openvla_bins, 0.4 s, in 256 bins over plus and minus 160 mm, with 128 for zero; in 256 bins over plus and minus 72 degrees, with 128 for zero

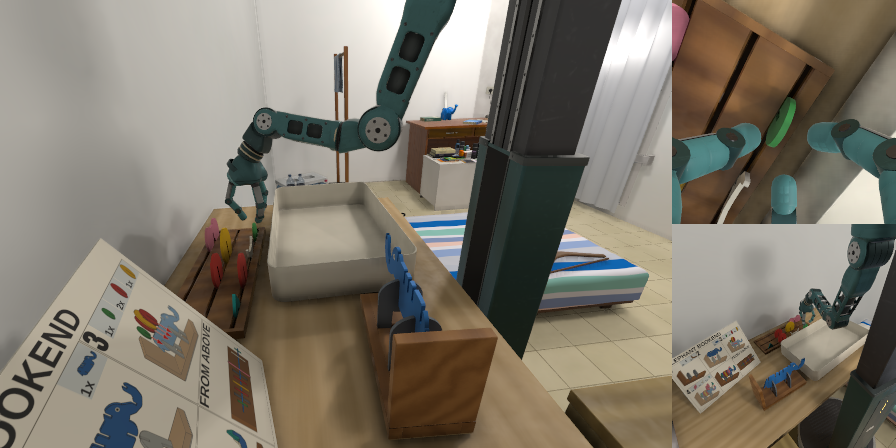R -222 -26 819, 2 90 42, 99 -7 10, 38, tips 0 -27 152, 24 14 153, -24 14 153. Base. Camera 404, -2 -91 -42

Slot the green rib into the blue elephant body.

129 143 136 128 128 128 40 128 135 128 122 124 128 134 124 128 128 128 128
